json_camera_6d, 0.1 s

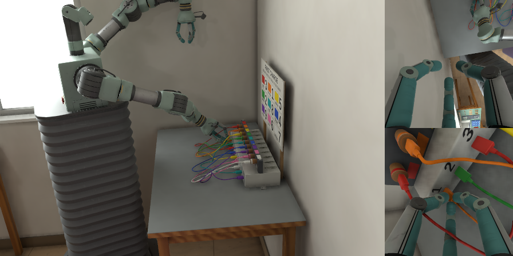R 173 53 2032, 79 54 28, -61 74 29, 9, tips 0 -8 147, 10 11 148, -11 11 148. L -24 -457 2029, 7 92 39, 37 34 -86, 30, tips 0 23 147, 20 -11 147, -20 -11 147. Camera 902, -7 -92 -39
{"right": {"position": [0.173, 0.053, 2.032], "rotation": [0.050, 0.396, -0.917, -0.607, 0.741, 0.287], "gripper": 0.009, "thumb": [0.000, -0.008, 0.147], "index": [0.010, 0.011, 0.148], "middle": [-0.011, 0.011, 0.148]}, "left": {"position": [-0.024, -0.457, 2.029], "rotation": [0.926, -0.204, 0.318, 0.372, 0.341, -0.864], "gripper": 0.030, "thumb": [0.000, 0.023, 0.147], "index": [0.020, -0.011, 0.147], "middle": [-0.020, -0.011, 0.147]}}

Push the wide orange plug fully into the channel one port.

{"right": {"position": [0.188, 0.053, 2.028], "rotation": [0.041, 0.392, -0.919, -0.589, 0.752, 0.294], "gripper": 0.000, "thumb": [0.000, -0.003, 0.147], "index": [0.010, 0.005, 0.147], "middle": [-0.010, 0.006, 0.147]}, "left": {"position": [-0.022, -0.456, 2.029], "rotation": [0.926, -0.202, 0.319, 0.372, 0.343, -0.863], "gripper": 0.031, "thumb": [0.000, 0.023, 0.147], "index": [0.020, -0.012, 0.147], "middle": [-0.020, -0.012, 0.147]}}
